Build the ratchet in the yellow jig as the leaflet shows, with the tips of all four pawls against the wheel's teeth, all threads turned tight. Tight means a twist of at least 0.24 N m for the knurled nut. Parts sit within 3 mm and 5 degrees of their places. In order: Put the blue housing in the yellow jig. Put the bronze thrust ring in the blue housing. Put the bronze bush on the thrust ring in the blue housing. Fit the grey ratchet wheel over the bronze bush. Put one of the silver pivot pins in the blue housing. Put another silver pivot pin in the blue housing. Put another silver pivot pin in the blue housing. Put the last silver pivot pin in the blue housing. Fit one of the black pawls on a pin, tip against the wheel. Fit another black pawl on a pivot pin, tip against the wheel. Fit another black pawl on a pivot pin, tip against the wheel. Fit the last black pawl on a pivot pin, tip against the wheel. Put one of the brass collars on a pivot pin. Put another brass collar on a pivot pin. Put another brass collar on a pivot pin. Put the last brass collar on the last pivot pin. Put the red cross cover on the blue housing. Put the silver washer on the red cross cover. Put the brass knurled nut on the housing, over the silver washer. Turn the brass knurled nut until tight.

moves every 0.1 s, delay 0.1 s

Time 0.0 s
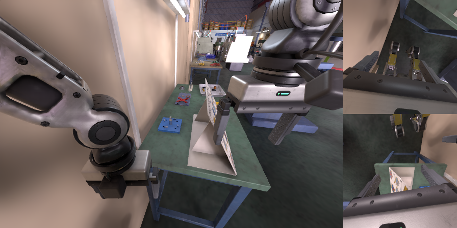C533 R542545293500600500400500498110e610502272 L479579282500600500600500502110e444467255 E500532

hold
E492501
E471503
E441506
E409509
E381512
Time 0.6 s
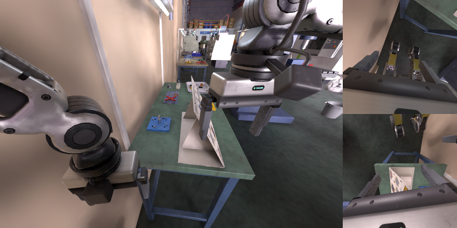C534 R532545298500600500401500483110e602502288 L471579277500600500599500517110e440467246 E491533

E360514
E348516
E347516
E356515
E375513
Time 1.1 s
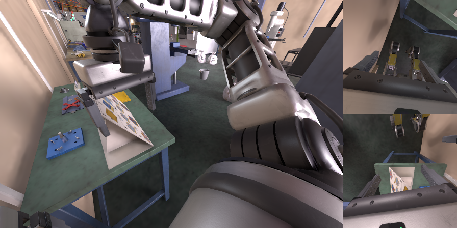C538 R474543298500600500441500419110e532500340 L445577241500600500559500581110e445465197 E447537

E403510
E437506
hold
hold
hold
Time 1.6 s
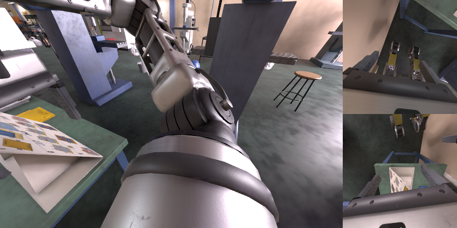C541 R448542279500600500480500402110e483499341 L444576215500600500520500598110e463464175 E422540

hold
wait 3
E508501
E528504
E557507
E589511
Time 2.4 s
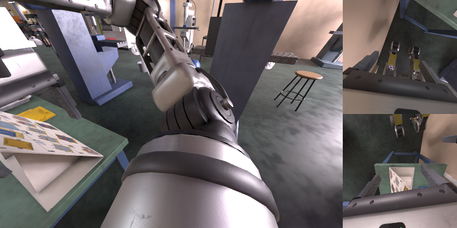C541 R449542281500600500477500403110e486499342 L444576217500600500523500597110e461464177 E424540

E618514
E640517
E653519
E656519
E650518
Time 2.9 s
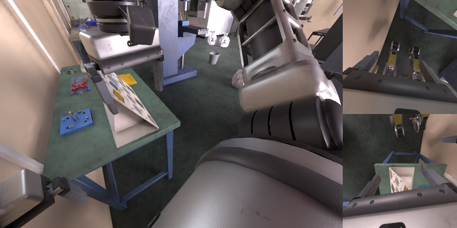C546 R491540304500600500424500435110e556497332 L449574255500600500576500566110e440462212 E460545

E635516
E611514
E580510
hold
hold
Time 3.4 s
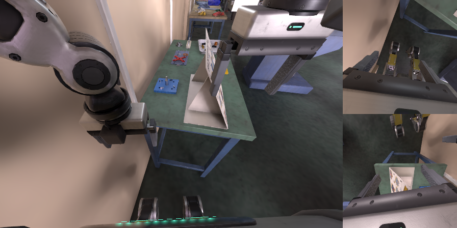C550 R542539296500600500400500498110e610495275 L479572285500600500600500502110e444460258 E500550

hold
hold
hold
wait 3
B500500497
B501500491
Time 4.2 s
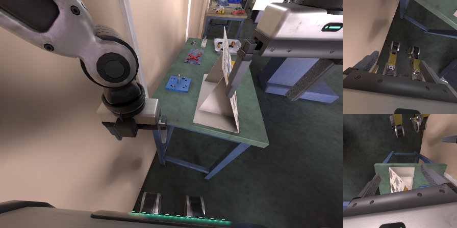C551 R547538293500600500400500505110e613495268 L483572286500600500600500495110e446460262 E504550

B502500484
B502500478
B502500473
B503500468
B504500462
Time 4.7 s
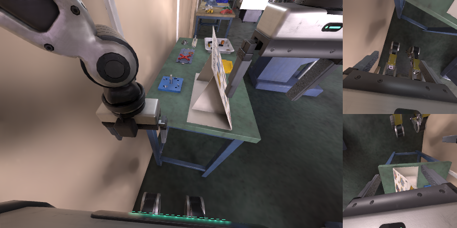C551 R547538293500600500400500505110e613495269 L483572286500600500600500495110e446460261 E504550

R501500500 B504500456
L501500500 B504500451
B505500447
B506499442
B506499437
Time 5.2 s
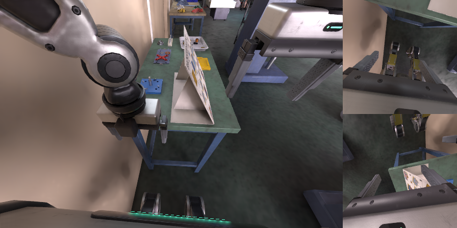C551 R547538293500600500400500505110e612495269 L483572286500600500600500495110e445460261 E504550

B506500433
B506500430
B507499427
B507499424
B507500422
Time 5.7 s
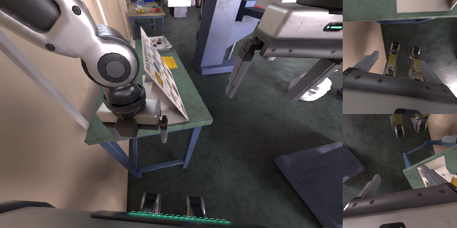C551 R547538293500600500400500505110e612495270 L483572286500600500600500495110e445460260 E504550

L500500500 B507500420
B508499418
B508499416
B508499416
R500500499 B507500416
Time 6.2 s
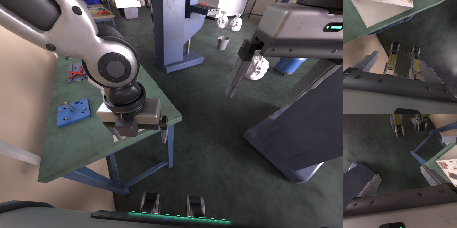C551 R547538293500600500400500505110e612495270 L483572286500600500600500495110e445460260 E504550

B507500416
B508499416
B508499417
B508499418
B507500420
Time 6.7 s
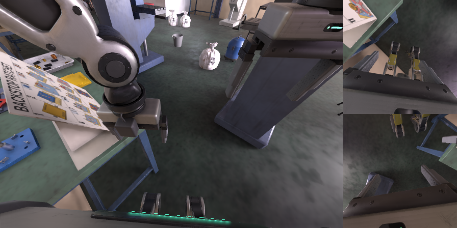C551 R547539293500600500400500505110e612495270 L483572286500600500600500495110e445460260 E504550

B507500423
B507500425
B507499428
B506499432
B506500436
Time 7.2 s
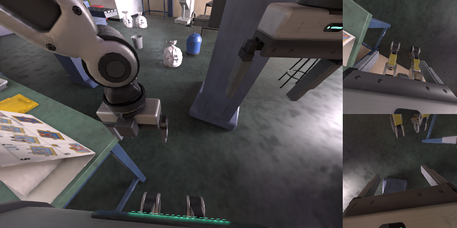C551 R547538293500600500400500505110e612495270 L483572286500600500600500495110e445460260 E504550

B505500439
B505500443
B505500448
B505500454
R499500501 B504499459
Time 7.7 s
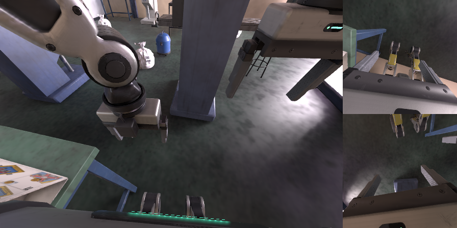C551 R547538293500600500400500505110e613495269 L483572286500600500600500495110e445460261 E504550

B503499464
B502500470
B502500476
L499500500 B502500481
B502500487
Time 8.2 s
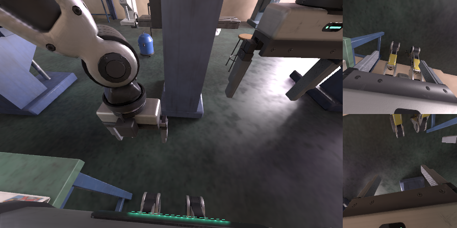C551 R547538293500600500400500505110e613495268 L483572286500600500600500495110e446460262 E504550

L499500500 B501500493
R499500500
hold
hold
hold
R500498500 L500498500
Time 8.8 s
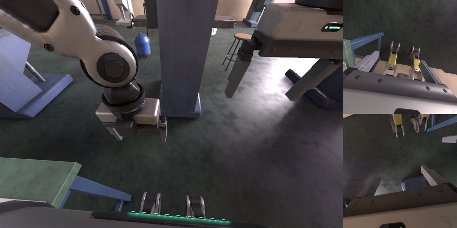C551 R547539293500600500400500505110e613495268 L483572286500600500600500495110e446460262 E504550

R500492500e500492500 L500492500e500492500
R500484500e500483500 L500484500e501483501
R500477500e500478500 L500478500e500478500
R500474500e499477500 L500474500e496478497
R500476500e499478500 L500475500e496479497
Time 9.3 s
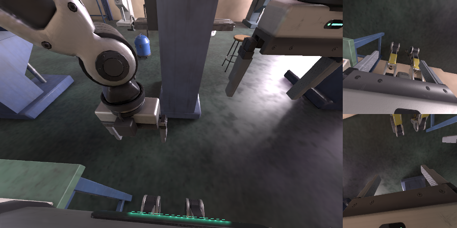C551 R547537293500600500400500505110e613496267 L483571286500600500600500495110e445461262 E504550

R500479500e500480500 L500479500e499480500
R500480500e500480500 L500481500e500480501
R500481500e500480500 L500481500e501480501
R500484500e501481500 L500484500e504480502
R500491500e501486500 L500490500e506485504
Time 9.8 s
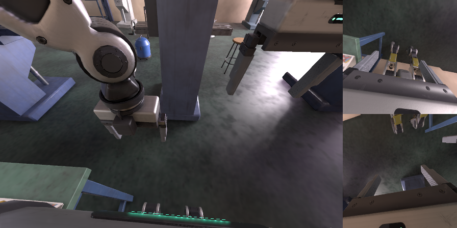C551 R547537293500600500400500505110e613496267 L483571286500600500600500495110e445461261 E504550

hold
L500500500
hold
hold
hold
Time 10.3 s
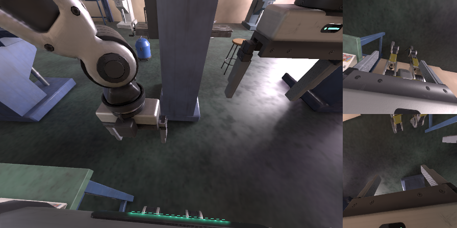C551 R547539293500600500400500505110e613495268 L483572286500600500600500495110e446460262 E504550

B503500503
B512500512
B524500524
B536501536
B546502546
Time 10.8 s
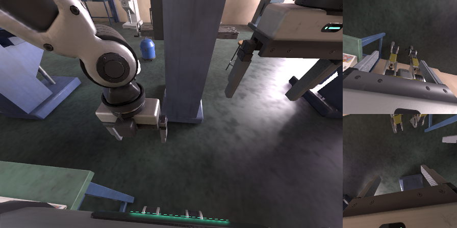C551 R547539293500600500400500505110e614495265 L483572287500600500600500495110e446460262 E504550

R499500502 L499501501 B555503554
B560503560
B563504563
B563504563
B560503560
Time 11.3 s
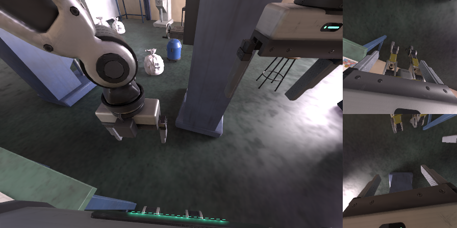C551 R547539293500600500400500505110e614495261 L482572286500600500600500495110e447460260 E504550

B554503555
B547503547
B537502538
B526500527
B514500514
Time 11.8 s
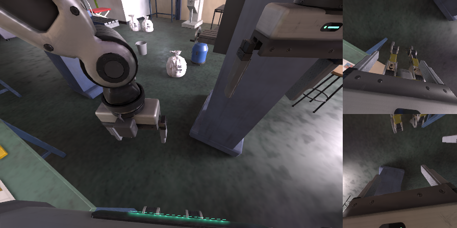C551 R547539293500600500400500505110e614495264 L483572286500600500600500495110e446460261 E504550

R501499497 L501499498
B500500500
B500500501
B502500503
B504500504
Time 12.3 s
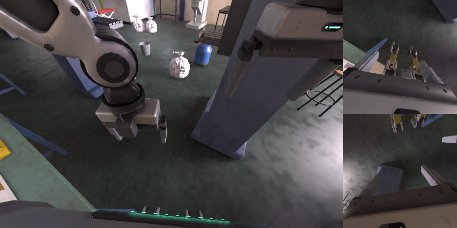C551 R547538293500600500400500505110e613495268 L483572286500600500600500495110e446460262 E504550

B506500505
B506500505
B506500506
B507500507
B508500508
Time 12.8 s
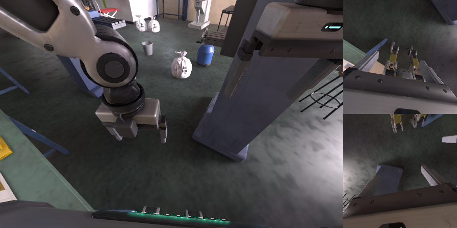C551 R547538293500600500400500505110e613495267 L483572286500600500600500495110e446460262 E504550

B508500508
B509500509
B510500509
B510500510
B510500510
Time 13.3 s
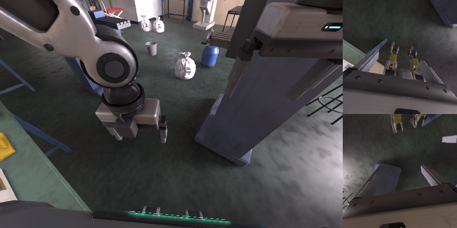C551 R547538293500600500400500505110e613495267 L483572286500600500600500495110e446460262 E504550

B510500510
B510500510
B510500511
B511500511
B511500511
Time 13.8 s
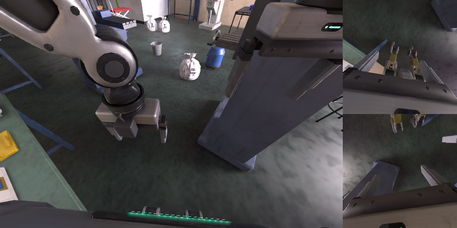C551 R547538293500600500400500505110e613495266 L483572286500600500600500495110e446460262 E504550

B511500510
B510500510
B510500510
B509500510
B509500509
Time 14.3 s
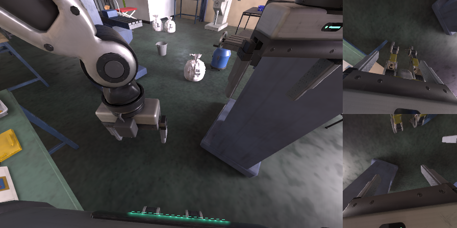C551 R547538293500600500400500505110e613495267 L483572286500600500600500495110e446460262 E504550

B509500509
B508500508
B507501507
B507501507
B506500506
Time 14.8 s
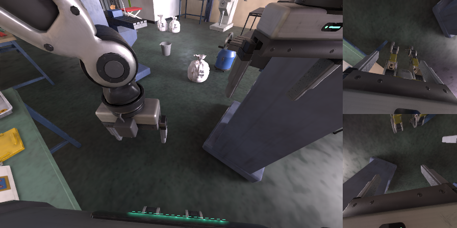C551 R547538293500600500400500505110e613495267 L483572286500600500600500495110e446460262 E504550

B505499505
B504500504
B504500504
hold
B502500501
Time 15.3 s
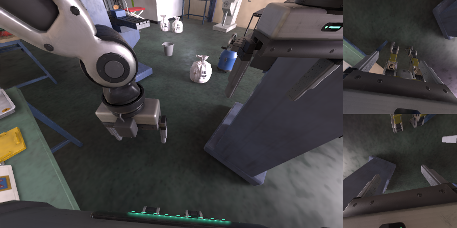C551 R547538293500600500400500505110e613495267 L483572286500600500600500495110e446460262 E504550

hold
hold
hold
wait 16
B500500499
B500500490
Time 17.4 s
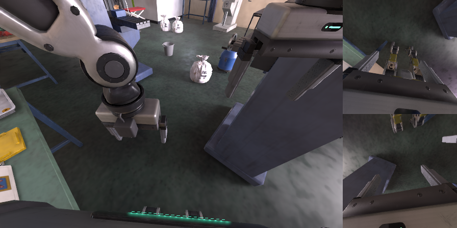C551 R547538293500600500400500505110e613495268 L483572286500600500600500495110e446460262 E504550

B500500474
L501500500 B500500459
B500500454
R501500500 B500500462
B500500481
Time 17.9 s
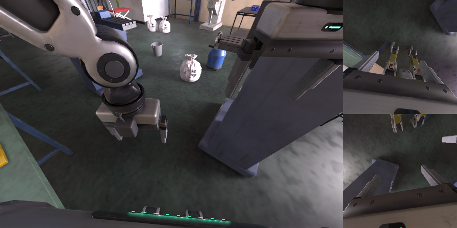C551 R547538293500600500400500505110e613495268 L483572286500600500600500495110e446460262 E504550

R499500500 L499500500 B502500499
B507500509
B513500515
B519500522
B525501528
